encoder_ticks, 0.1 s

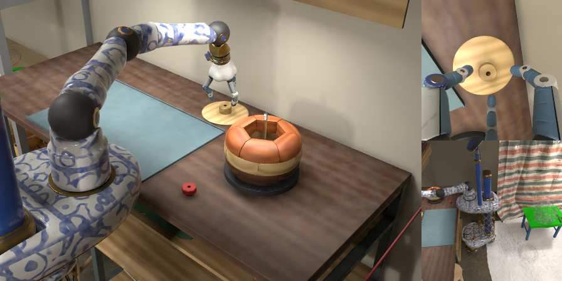R joints -37 82 -75 58 82 70 26, 737 112 73, 24 4 -97, 67 -73 13, 75, tips 0 -46 147, 40 23 147, -39 22 147. Torso joints 578. Base. Camera -484 -912 918, 63 56 -54, 67 -74 1
1631,2977,1191,2703,2984,2841,2348,75,0,-46,147,40,23,147,-39,22,147,578,0,0,2048

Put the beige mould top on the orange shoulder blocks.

1630,2980,1193,2705,2985,2837,2346,73,0,-43,147,37,22,147,-37,22,147,578,0,0,2048
